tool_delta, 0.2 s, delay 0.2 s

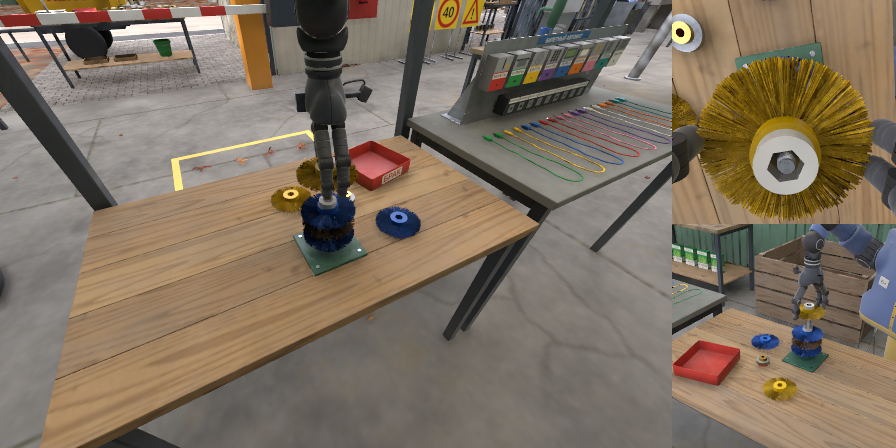R -20 299 492, 0 100 0, 23 0 -97, 119, tips 0 -70 177, 15 72 178, -15 71 178. Camera 534, 0 68 73, 100 0 0

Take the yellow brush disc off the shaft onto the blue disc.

R517496428500500500485t500523501i500481501m500481501
